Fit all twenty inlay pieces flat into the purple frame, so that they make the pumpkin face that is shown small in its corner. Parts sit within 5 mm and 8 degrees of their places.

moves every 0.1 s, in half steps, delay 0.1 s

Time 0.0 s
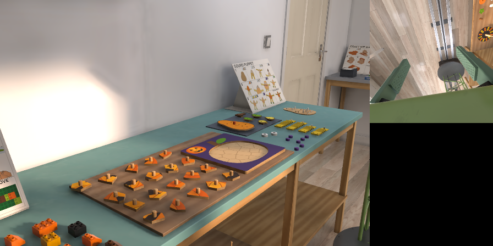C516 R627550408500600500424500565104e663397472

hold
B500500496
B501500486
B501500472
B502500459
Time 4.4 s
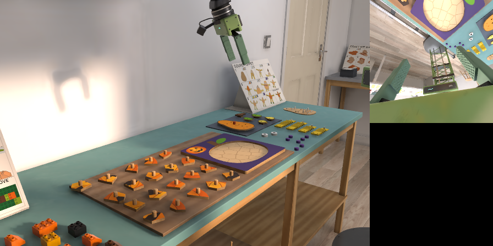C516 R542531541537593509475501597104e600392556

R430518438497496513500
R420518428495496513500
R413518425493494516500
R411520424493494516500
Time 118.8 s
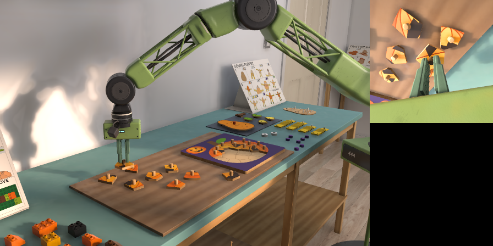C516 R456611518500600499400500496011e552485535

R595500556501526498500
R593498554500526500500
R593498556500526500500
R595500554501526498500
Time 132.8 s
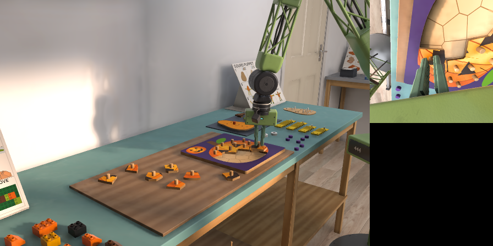C516 R568615563500600500401500516011e606441566

R500510500
hold
hold
hold
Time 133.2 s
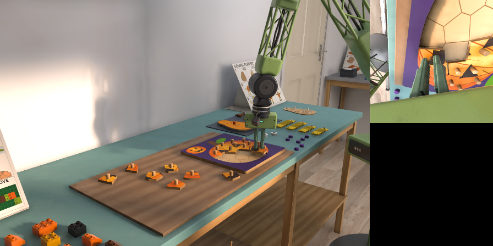C516 R568617563500600500401500516011e603443566

hold
hold
hold
R498500499
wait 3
R502500499
R502504499
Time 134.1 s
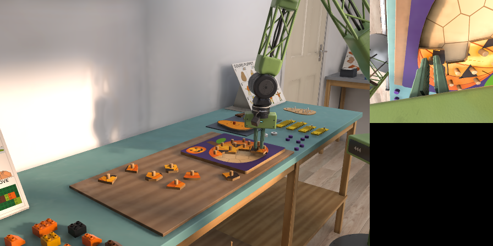C516 R568617563500600500401500516011e603443566

R500508500
R500510500
R502508501
R502508501
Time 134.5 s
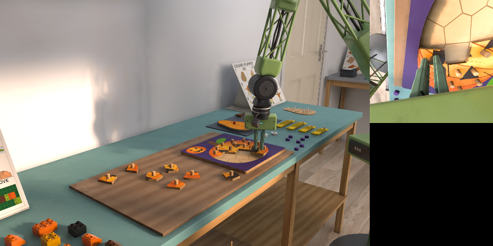C516 R568618563500600500401500516011e602444565

R502506501
R504504501
R504502501
hold
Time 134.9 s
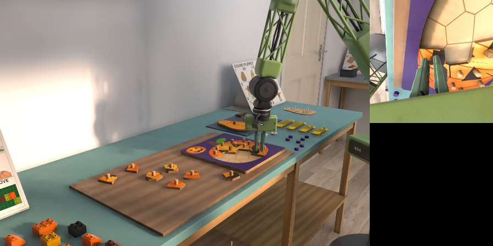C516 R569620563500600500401500516011e601445566

hold
R500502500499500498514
hold
R500500500500500500500
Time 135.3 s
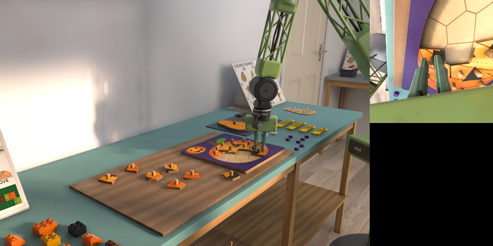C516 R569620563501600500401501516025e601445566

hold
R500498500
R500488500
R498476499
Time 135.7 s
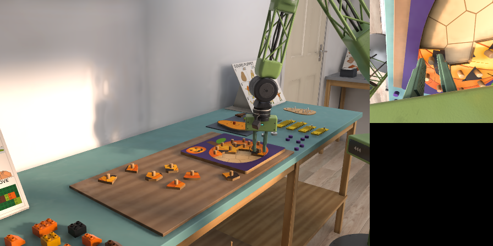C516 R569619563501600500401501516025e602445566

R489472490500504500500
R476474479500508500500
R455484462500514500500
R434494445500522500500
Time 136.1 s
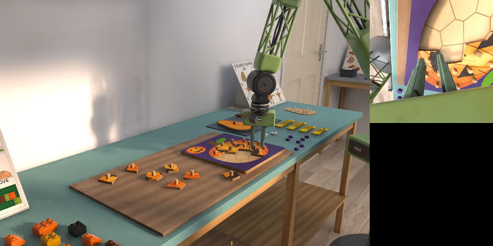C516 R565614560500600500402500520025e605442564

R421502434500526500500
R415502429500526500500
R413500428500528500500
R413502428500528500500
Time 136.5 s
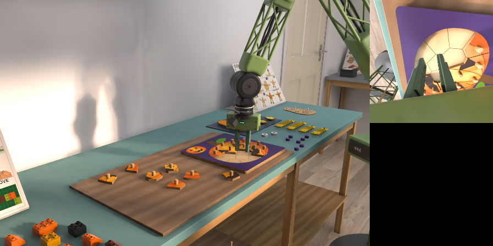C516 R548613546501600500408501539025e600446556

R415500427499528502500
R415500427499528502500
R415500429501528502500
R413502430500528500500
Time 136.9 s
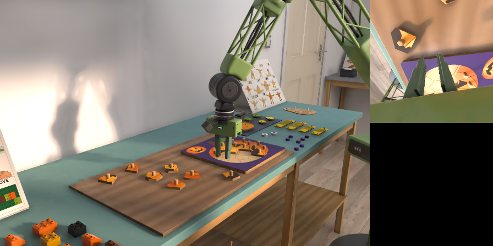C516 R527614528501600500420500560025e591456544

R413500428498528501500
R415500427499528502500
R415502427501528502500
R415502429500526500500
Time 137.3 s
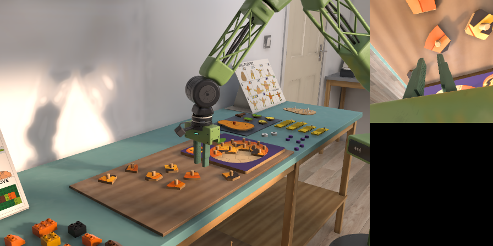C516 R510613514501600500433500574025e585463537

R423504435500524500500
R434502445499522502500
R455504464499514502500
R477506481500508500500
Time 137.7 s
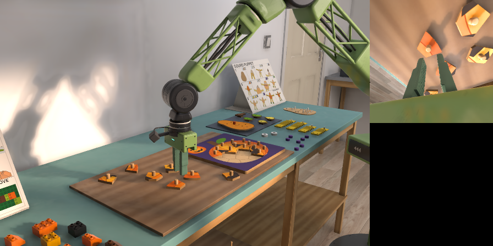C516 R494614501501600500447500585025e577474529

hold
R498502499
hold
R500500500
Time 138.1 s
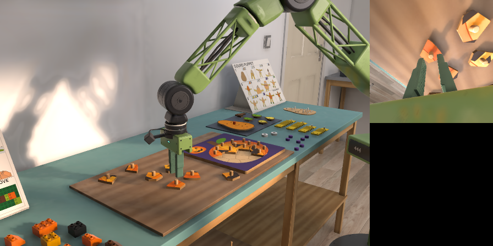C516 R492615499501600500449500586025e576477528

R500502500
R500510500
R499520498499500502500
R499526498
R500522500
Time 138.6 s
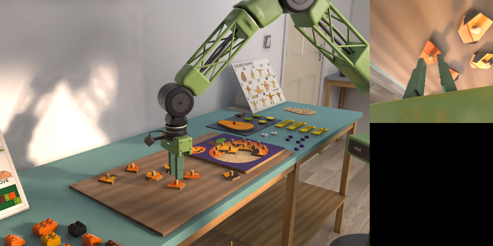C516 R492618499500600500449500586025e574479528

R500518500
R500510500
hold
hold
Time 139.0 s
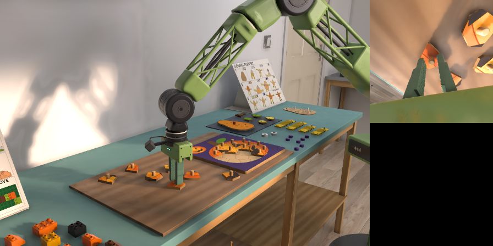C516 R492621499500600500449500586025e573480527

R500500500500500500484
hold
hold
hold
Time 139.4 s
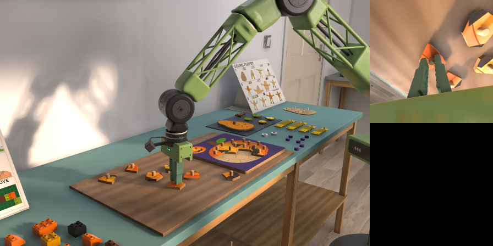C516 R492621499500600500449500586011e573480527

hold
R500500500500500500497
hold
hold
